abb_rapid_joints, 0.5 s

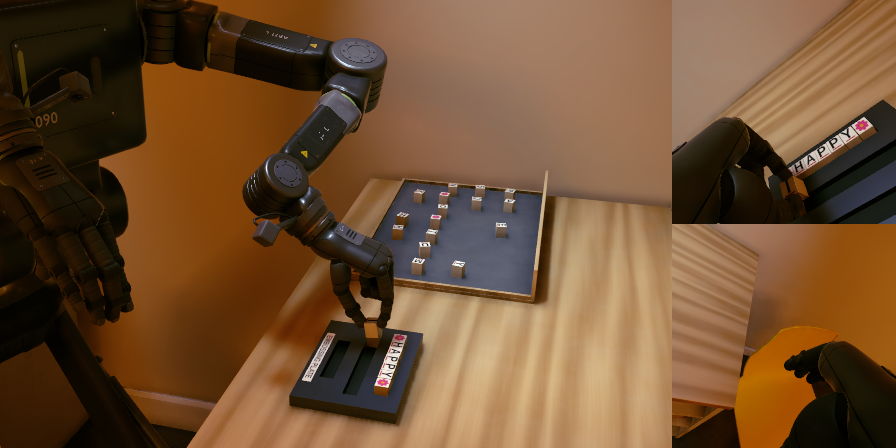R joints 81 68 -66 131 -116 86 -119, 413 -251 244, 0 0 -100, 100 0 0, 96, tips 15 -12 123, 21 106 124, 4 106 125, -13 107 122, -28 104 102. L joints 79 31 -103 107 26 -87 108, 510 124 61, 18 6 -98, -92 -34 -19, 5, tips 15 -33 124, 16 -60 125, 7 -45 63, -10 -42 56, -22 -41 51. Torso joints 307. Base. Camera 1027 -663 619, -54 74 -41, 81 59 0
T_ROB_R: MoveAbsJ [80.9,67.7,-65.6,131.3,-116.2,85.8,-119.2], vmax, fine, tool0;
T_ROB_R: g_MoveTo 96.0;
T_ROB_R: Set_thumb [15.0,-12.0,123.1];
T_ROB_R: Set_index [21.1,105.6,124.2];
T_ROB_R: Set_middle [4.0,106.3,125.3];
T_ROB_R: Set_ring [-12.5,106.7,121.6];
T_ROB_R: Set_little [-28.1,104.4,102.2];
T_ROB_L: MoveAbsJ [79.0,30.7,-103.0,106.8,26.4,-86.9,108.0], vmax, fine, tool0;
T_ROB_L: g_MoveTo 4.9;
T_ROB_L: Set_thumb [15.1,-32.7,123.9];
T_ROB_L: Set_index [15.5,-60.2,125.4];
T_ROB_L: Set_middle [6.6,-44.9,63.1];
T_ROB_L: Set_ring [-9.9,-42.3,56.0];
T_ROB_L: Set_little [-21.6,-41.3,51.0];
Set_torso [306.7];
Set_base [0.0,0.0,0.0];

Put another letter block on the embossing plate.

T_ROB_L: MoveAbsJ [76.3,29.1,-104.1,105.7,22.4,-89.0,111.4], vmax, fine, tool0;
T_ROB_L: g_MoveTo 0.0;
T_ROB_L: Set_thumb [16.9,-46.3,119.9];
T_ROB_L: Set_index [17.7,-46.4,120.4];
T_ROB_L: Set_middle [6.5,-44.9,63.0];
T_ROB_L: Set_ring [-10.0,-42.5,55.7];
T_ROB_L: Set_little [-20.8,-40.4,51.8];
Set_base [0.1,-0.2,0.0];
